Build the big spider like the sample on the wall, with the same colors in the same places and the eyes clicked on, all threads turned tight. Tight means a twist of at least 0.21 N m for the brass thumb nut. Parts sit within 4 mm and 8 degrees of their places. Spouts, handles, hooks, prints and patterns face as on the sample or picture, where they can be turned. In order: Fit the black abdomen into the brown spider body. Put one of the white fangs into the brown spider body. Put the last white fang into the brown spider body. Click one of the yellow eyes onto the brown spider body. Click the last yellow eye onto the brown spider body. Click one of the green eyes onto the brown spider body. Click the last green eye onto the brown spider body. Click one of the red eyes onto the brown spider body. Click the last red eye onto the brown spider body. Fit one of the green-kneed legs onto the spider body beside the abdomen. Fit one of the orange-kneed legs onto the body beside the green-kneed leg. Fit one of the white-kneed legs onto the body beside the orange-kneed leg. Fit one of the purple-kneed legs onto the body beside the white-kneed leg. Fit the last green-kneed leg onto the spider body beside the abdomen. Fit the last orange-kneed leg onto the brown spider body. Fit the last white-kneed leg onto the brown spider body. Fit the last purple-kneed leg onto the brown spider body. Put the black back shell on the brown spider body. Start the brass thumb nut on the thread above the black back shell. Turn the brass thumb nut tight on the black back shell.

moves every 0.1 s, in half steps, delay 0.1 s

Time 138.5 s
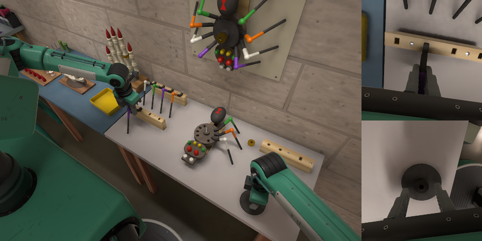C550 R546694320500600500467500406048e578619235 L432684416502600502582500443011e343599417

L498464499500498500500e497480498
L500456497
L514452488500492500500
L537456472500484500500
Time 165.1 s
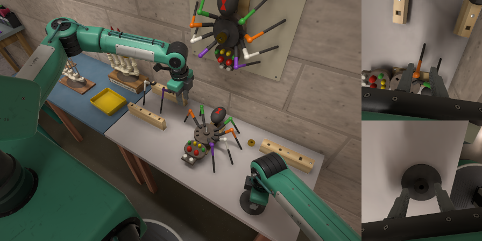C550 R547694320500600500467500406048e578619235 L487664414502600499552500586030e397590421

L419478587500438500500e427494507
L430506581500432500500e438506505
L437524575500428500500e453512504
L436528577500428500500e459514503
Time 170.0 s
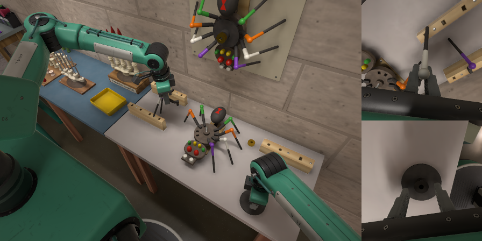C550 R546694320500600500467500406048e578619235 L474663407503600501487499599011e383585422

L577538437500546500500
L564544462500544497500e576530490
L543544481500538497500
L520536492501524498500
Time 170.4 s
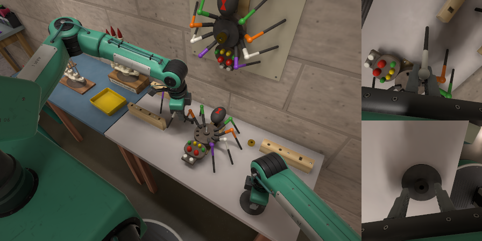C550 R547694320500600500467500406048e578619235 L489671393502600499520500598011e401590420

L505524496500512500500
L497510500500506500500
L497502500
hold
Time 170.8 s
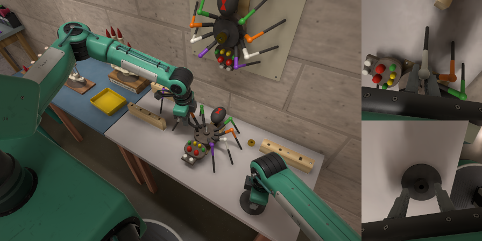C550 R547694320500600500467500406048e578619235 L492677392503600499532500595011e405594419

hold
hold
L500502500
L503504502
L502504501
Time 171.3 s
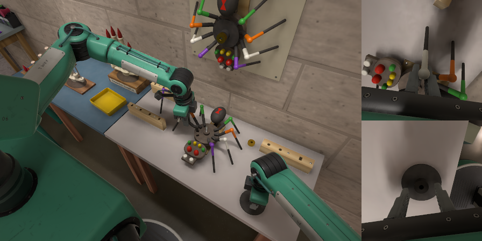C550 R547694320500600500467500406048e578619235 L492678392503600499532500595011e405594419

L499504502
L497506500
L497508500
L497510498
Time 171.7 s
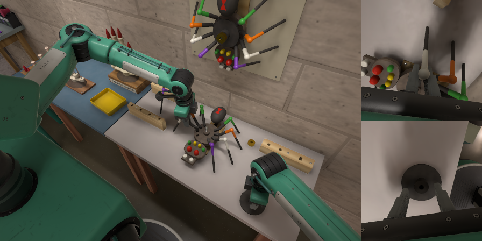C550 R547694320500600500467500406048e578619235 L492679393503600499532500595011e406595419

L497510498
L498510499
L497510500
L497510500
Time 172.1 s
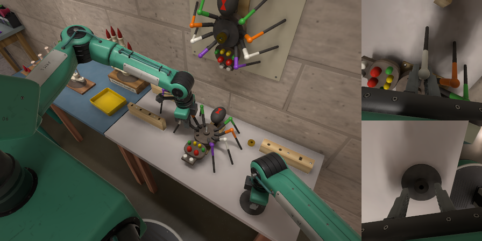C550 R547694320500600500467500406048e578619235 L492682393503600499532500595011e406596419

L497510500
L496510499
L497510498
hold
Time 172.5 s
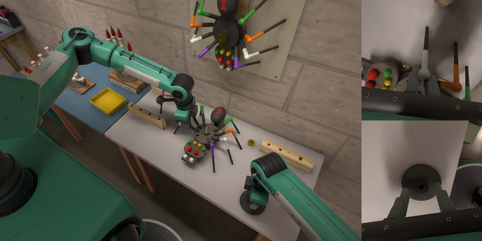C550 R547694320500600500467500406048e578619235 L492684393503600499532500595011e406598419

L497498500500500500500
hold
hold
hold
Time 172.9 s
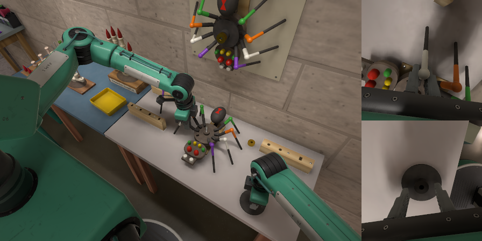C550 R547694320500600500467500406048e578619235 L492684393503600499532500595011e406598419

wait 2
L497498500500500500510
hold
L497498498
L497488498
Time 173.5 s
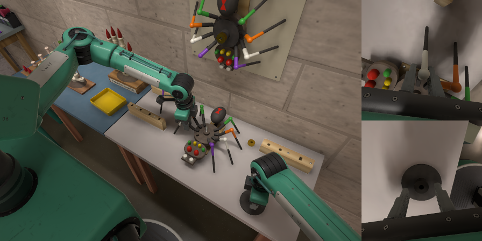C550 R547694320500600500467500406048e578619235 L492684393503600499532500595021e406598419

L497472498
L498456499500498500500
L497446500500494500500
L492440511500480500500
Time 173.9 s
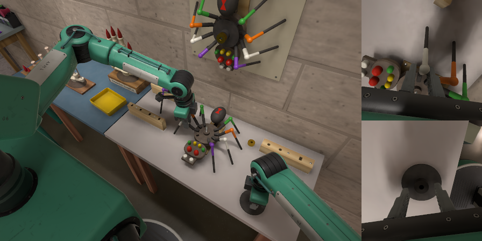C550 R547694320500600500467500406048e578619235 L492679393503600499532500595021e405596419

L483440527500462500509e477462501
L471450558501446498500
L457466588501438498500
L448482611500434500500
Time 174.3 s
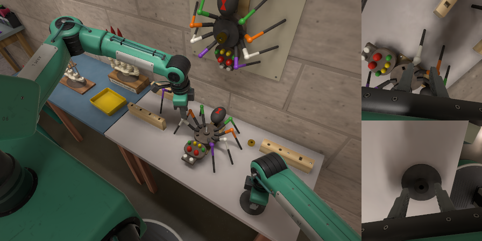C550 R547694320500600500467500406048e578619235 L489667399503600500507499600030e400588420

L447494619498436499500e444504509
L447502619500438500500e451504507
L447502619500438500500e455506505
L448512608500436500500e465514504
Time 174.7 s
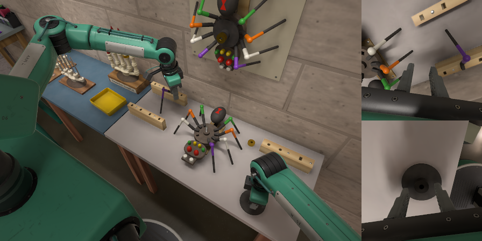C550 R546694320500600500467500406048e578619235 L479665424503600501460500592030e387588422

L452528588500438500500e473516503
L465540559500446500500
L481544530501458498500
L490548510503476500500
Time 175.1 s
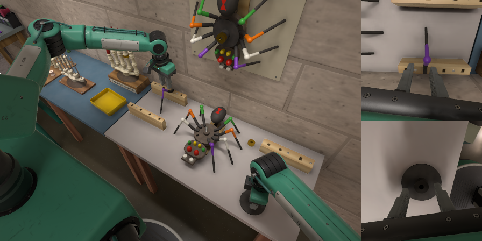C550 R546694320500600500467500406048e578619235 L470671443502600502424500565030e380591423

L496548502
L498544499500498500500
L498534499
L498520499
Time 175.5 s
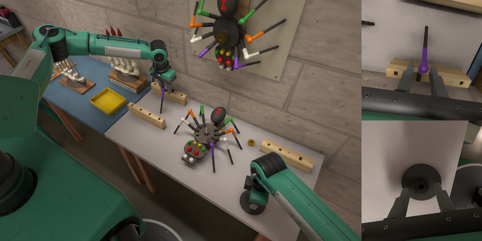C550 R547694320500600500467500406048e578619235 L469681445501600502417500556030e381597423

hold
hold
hold
L498498499500500500470
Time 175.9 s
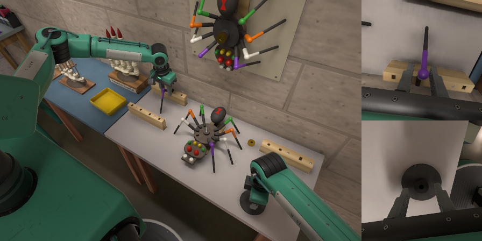C550 R546694320500600500467500406048e578619235 L469684445502600503417500556030e381598423

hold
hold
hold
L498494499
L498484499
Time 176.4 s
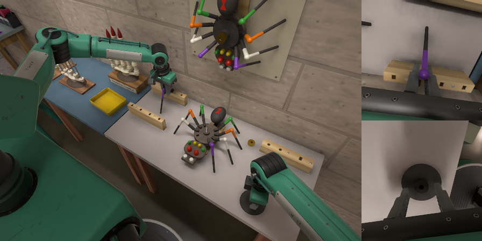C550 R547694320500600500467500406048e578619235 L469684445501600502417500556011e381598423

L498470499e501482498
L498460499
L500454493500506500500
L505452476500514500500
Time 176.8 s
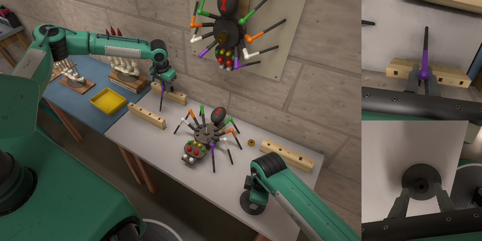C550 R546694320500600500467500406048e578618235 L469678445502600503417500556012e381595423

L511446457500522500500
L519446428500528500500e511470495
L527450404500532500500e516468494
L526456391500532500500e523474495
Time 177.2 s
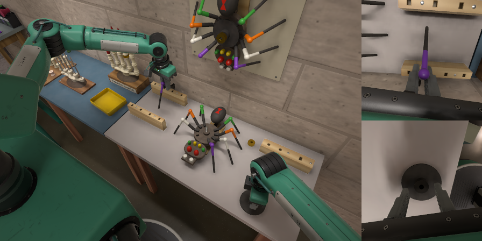C550 R546694320500600500467500406048e578619235 L471668436502600502427500568011e380589422

L524464387500530500500e529476494
L523474384499530502500
L528482385499532502500
L537500386500532500500
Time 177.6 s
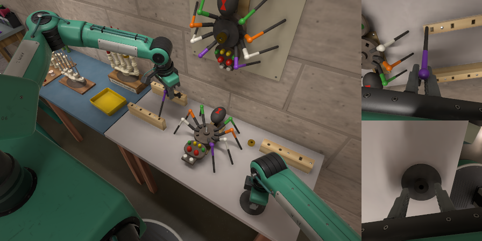C550 R546694320500600500467500406048e578619235 L477660412502600502444499583011e386583421

L542518393498530499500e571504489
L543542405498528499500e574516489
L541558421500524500500e574530489
L531564446500520500500e564538489
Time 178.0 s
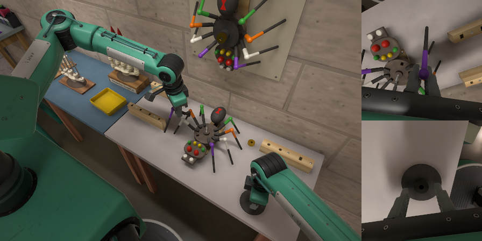C550 R547694320500600500467500406048e578619235 L486664389502600501464500593011e400584419

L520556468498516499500e542534493
L509540484498512499500
L501524496
L498510499501502498500
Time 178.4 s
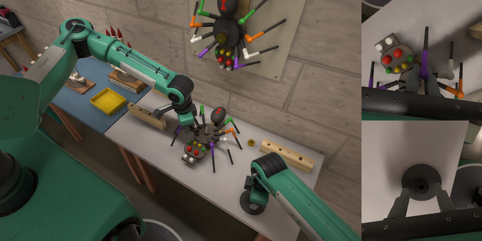C550 R547694320500600500467500406048e578619235 L491676381502600501476500597011e409590417

L497502500
hold
hold
hold
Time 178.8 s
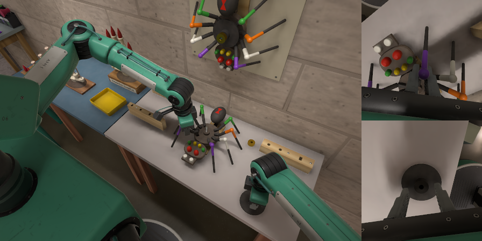C550 R547694320500600500467500406048e578619235 L491677381503600501477500597011e410591417

hold
L499500502
L499504504
L498508503
L497510500
L498510499
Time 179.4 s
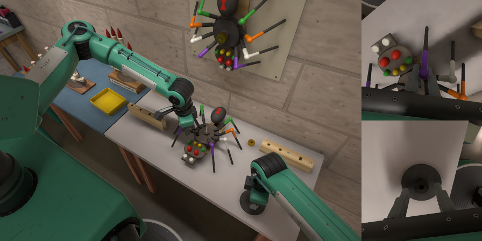C550 R547694320500600500467500406048e578619235 L491678382503600501477500597011e410592417

L498510499
L498510499
L496510499
L496510499
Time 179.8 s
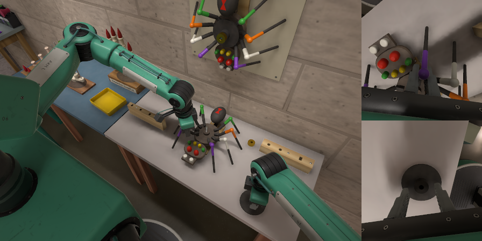C550 R547694320500600500467500406048e578619235 L492681382503600501477500597011e410594418

L496510499
L496510499499500502500
L496510499
L497506498
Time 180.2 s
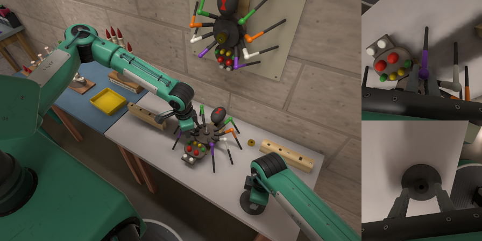C550 R547694320500600500467500406048e578619235 L492683382503600501477500597011e410595418

hold
L497498500
hold
hold
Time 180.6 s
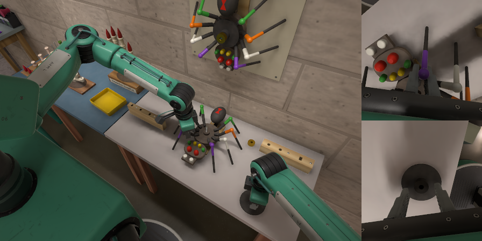C550 R547694320500600500467500406048e578619235 L492683382503600501477500597011e411595418

hold
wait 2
R497504500 L497498498500500500510
R497512500 L497496498
R497520500 L497484498
